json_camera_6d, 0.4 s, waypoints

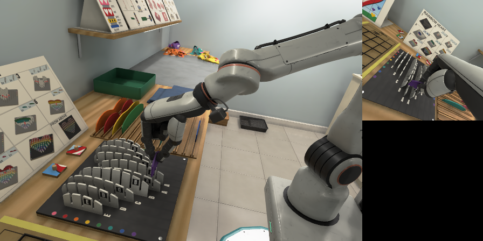R -64 90 587, -20 85 48, -94 -30 14, 0, tips 21 57 176, 23 77 178, 9 64 89, -14 61 80, -31 59 72. Base. Camera 1302, 12 -88 -46
{"arm": {"position": [-0.064, 0.090, 0.587], "rotation": [-0.264, 0.425, -0.866, -0.944, -0.300, 0.140], "gripper": 0.000, "thumb": [0.021, 0.057, 0.176], "index": [0.023, 0.077, 0.178], "middle": [0.009, 0.064, 0.089], "ring": [-0.014, 0.061, 0.080], "little": [-0.031, 0.059, 0.072]}, "base": [0.000, 0.000, 0.000]}

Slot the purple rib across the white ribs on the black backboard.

{"arm": {"position": [-0.063, 0.098, 0.590], "rotation": [-0.275, 0.415, -0.867, -0.939, -0.312, 0.148], "gripper": 0.000, "thumb": [0.023, 0.072, 0.171], "index": [0.025, 0.062, 0.173], "middle": [0.009, 0.064, 0.089], "ring": [-0.014, 0.061, 0.080], "little": [-0.030, 0.059, 0.073]}, "base": [0.000, 0.000, 0.000]}
